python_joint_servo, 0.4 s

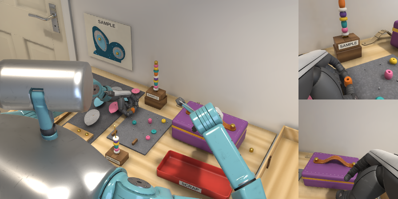R joints 65 58 -33 131 57 -87 86, 513 -216 221, 17 47 -87, 94 -34 0, 13, tips 15 27 124, 16 67 126, 6 44 74. L joints 55 27 -37 75 57 -53 31, 663 140 16, -1 -58 -82, -100 2 0, 4, tips 18 -33 106, 19 -59 107, 7 -44 67. Torso joints 227. Base. Camera -341 -551 1026, 68 41 -61, 52 -85 0
right.servo_j([1.136, 1.010, -0.583, 2.284, 1.002, -1.521, 1.492])
right.gripper.move(0.013)
right.move_thumb(0.015, 0.027, 0.124)
right.move_index(0.016, 0.067, 0.126)
right.move_middle(0.006, 0.044, 0.074)
left.servo_j([0.958, 0.464, -0.639, 1.304, 0.995, -0.919, 0.545])
left.gripper.move(0.004)
left.move_thumb(0.018, -0.033, 0.106)
left.move_index(0.019, -0.059, 0.107)
left.move_middle(0.007, -0.044, 0.067)
torso.move(0.227)
base.move(0.000, 0.000, 0.000)

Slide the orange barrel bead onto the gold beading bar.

right.move_index(0.015, 0.067, 0.126)
left.servo_j([0.954, 0.540, -0.617, 1.537, 1.010, -1.053, 0.644])
left.gripper.move(0.001)
left.move_thumb(0.018, -0.035, 0.105)
left.move_index(0.019, -0.057, 0.107)
